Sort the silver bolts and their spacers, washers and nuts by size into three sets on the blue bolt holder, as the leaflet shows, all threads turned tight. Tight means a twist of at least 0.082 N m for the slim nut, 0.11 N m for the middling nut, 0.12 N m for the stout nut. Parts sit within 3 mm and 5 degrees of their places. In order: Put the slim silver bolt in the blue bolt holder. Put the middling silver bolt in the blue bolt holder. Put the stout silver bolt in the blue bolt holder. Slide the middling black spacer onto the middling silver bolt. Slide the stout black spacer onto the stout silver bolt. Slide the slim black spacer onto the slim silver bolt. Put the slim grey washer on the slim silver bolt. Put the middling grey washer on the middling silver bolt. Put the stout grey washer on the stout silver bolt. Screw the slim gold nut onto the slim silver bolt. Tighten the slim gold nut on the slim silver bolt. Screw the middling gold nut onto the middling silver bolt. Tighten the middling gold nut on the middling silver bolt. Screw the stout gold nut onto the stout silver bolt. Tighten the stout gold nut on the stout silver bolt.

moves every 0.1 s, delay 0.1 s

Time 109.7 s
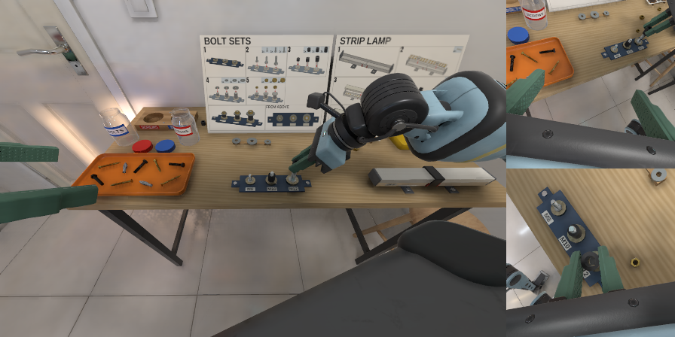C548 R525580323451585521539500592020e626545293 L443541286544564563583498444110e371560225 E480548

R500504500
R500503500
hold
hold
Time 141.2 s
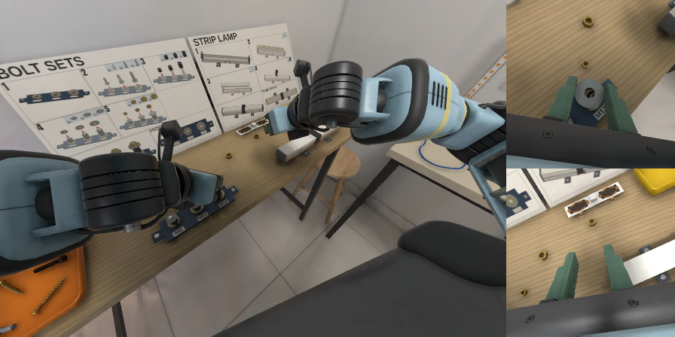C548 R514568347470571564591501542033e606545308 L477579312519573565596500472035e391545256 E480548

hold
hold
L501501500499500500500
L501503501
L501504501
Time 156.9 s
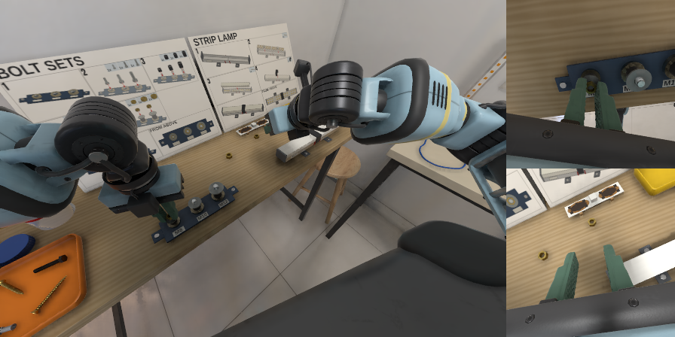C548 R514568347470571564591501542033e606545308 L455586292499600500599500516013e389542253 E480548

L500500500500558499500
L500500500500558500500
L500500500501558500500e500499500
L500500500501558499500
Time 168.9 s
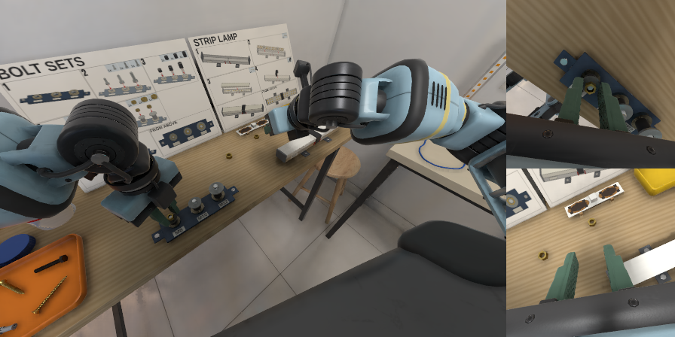C548 R514568347470571564591501542033e606545308 L455587293500600500539500592021e389541253 E480548

hold
hold
hold
L500500500500505500500
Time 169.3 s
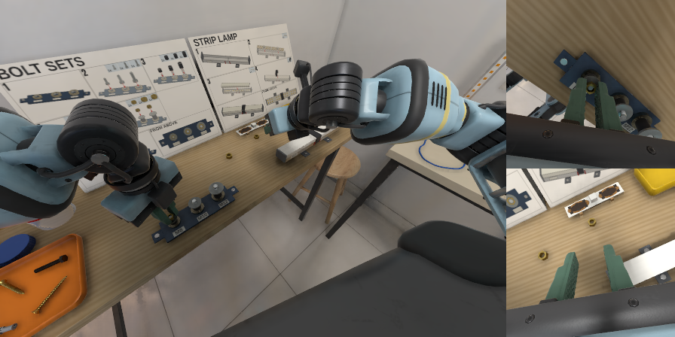C548 R514568347470571564591501542033e606545308 L455587293500600500539500592013e389541253 E480548

L500500500500525500497
L500500500501546500497
L500500500501556500497
L500500500500557500497e501499501
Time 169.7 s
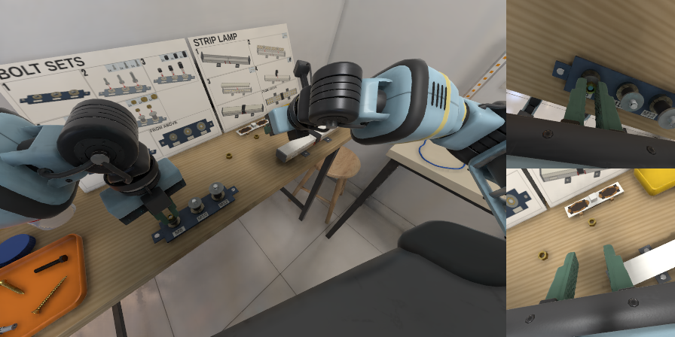C548 R514568347470571564591501542033e606545308 L455587293500600500577500564013e389542253 E480548

L500500500500557500497
L500500500501558499497
L500500500501558499497
L500500500501558500500e500498500
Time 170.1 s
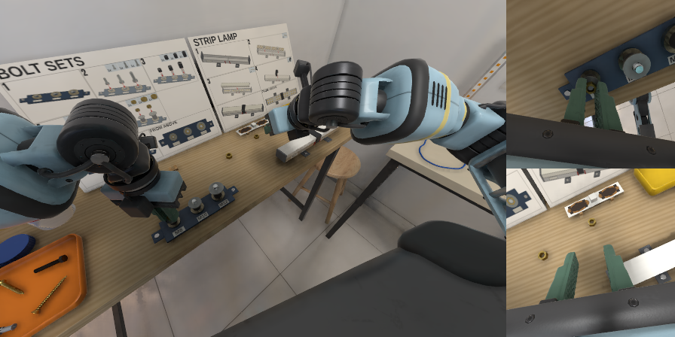C548 R514568347470571564591501542033e606545308 L455587292500600500599500483013e389542253 E480548

L500500500501558500500
L500500500500558500500
L500500500500558500500
L500500500500558499497e500499500
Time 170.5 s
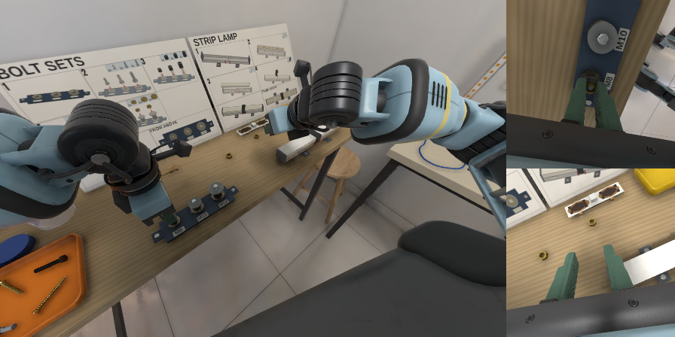C548 R514568347470571564591501542033e606545308 L455587292499600500550500414013e389542254 E480548

L500500500501558499497
L500500500501558499500
L500500500501558500500
L500500500500558500500e500498500
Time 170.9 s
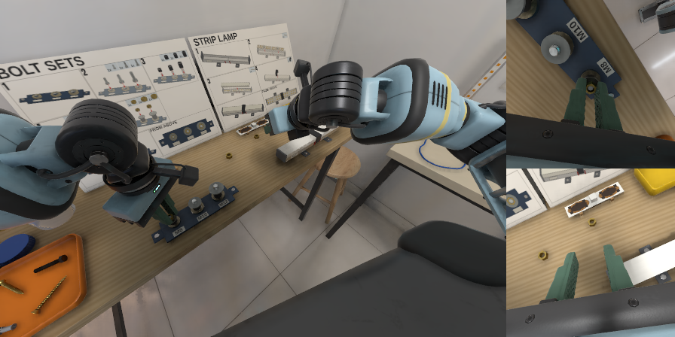C548 R514568347470571564591501542033e606545308 L455587292500600500466500406013e389543253 E480548

L501500500500558500497
L501500500500558500497
L500500500500558499500
L500500500500558499500e499499499
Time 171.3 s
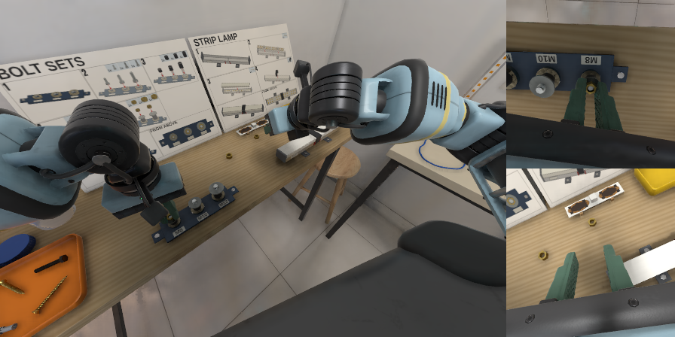C548 R514568347470571564591501542033e606545308 L455587292499600500406499466013e389543254 E480548

L500500500501557499500
L501500500501558500500
L501500500501558500500
L501500500500554500497
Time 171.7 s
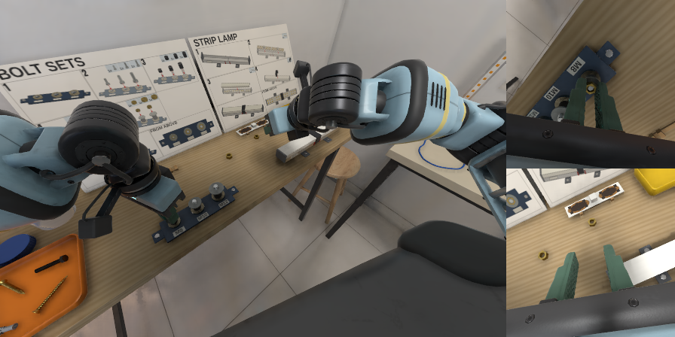C548 R514569347470571564591501542033e606545308 L455588293499600500413499550013e389543253 E480548

L500500500500534500500
hold
hold
L500500500500500500497
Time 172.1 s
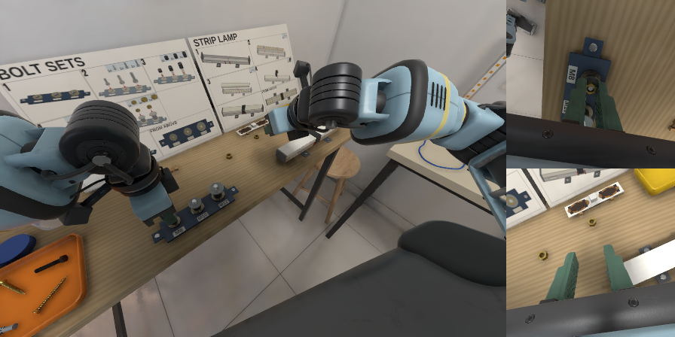C548 R514569347470571564591501542033e606545308 L455588292499600500441499580013e389544254 E480548

L500500500500500500497
L500500500500500500497
L500500500500500499497
L500500500500500499497
L501500500500500500500
hold
L500500500500500500510
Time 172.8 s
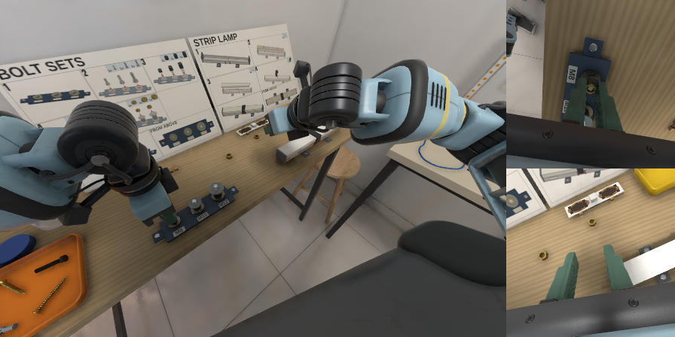C548 R514569347470571564591501542033e606545308 L455588293500600500440499580013e389544254 E480548

L500500500500500500508e498496499
hold
hold
L500500500500496500500
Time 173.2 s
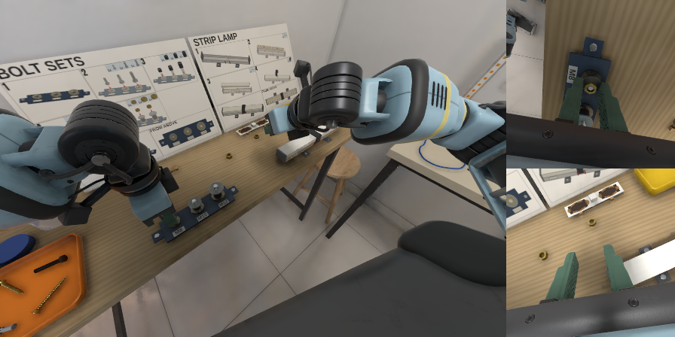C548 R514568347470571564591501542033e606545308 L455587292499600500441499580021e389543254 E480548

L500500500500476500500
L500500500499454500500
L500500500499444500500
L500500500500442500500
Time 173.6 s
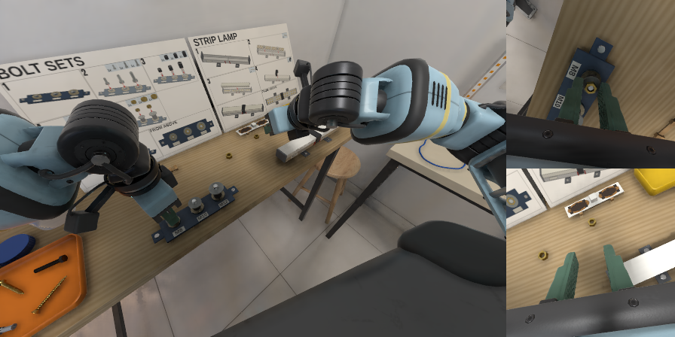C548 R514568347470571564591501542033e606545308 L455587292499600500416499555021e389543253 E480548

L500500500500443500500
L500500500500442500500
L500500500499442500500e500497500
L500500500499442500500
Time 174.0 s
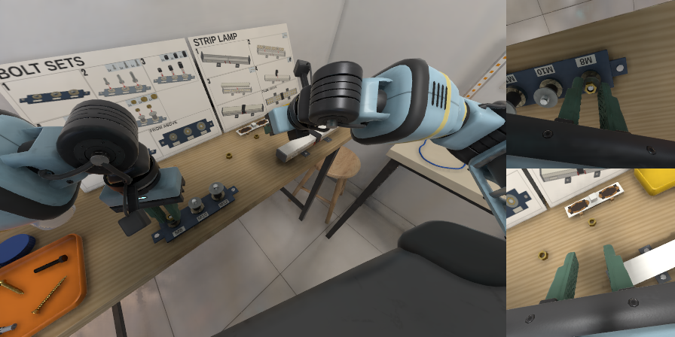C548 R514568347470571564591501542033e606545308 L455587292500600501404500471021e389544253 E480548

L500500500499442500500
L500500500500442501500
L500500500500442501500
L501500500500443500500
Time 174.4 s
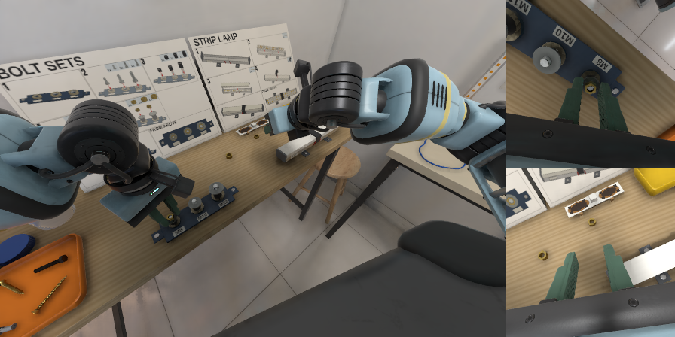C548 R514568347470571564591501542033e606545308 L455587292499600500461500408021e389543253 E480548

L500500500499442500500e500497500
L500500500499442500500
L500500500500442500500
L500500500500442500500
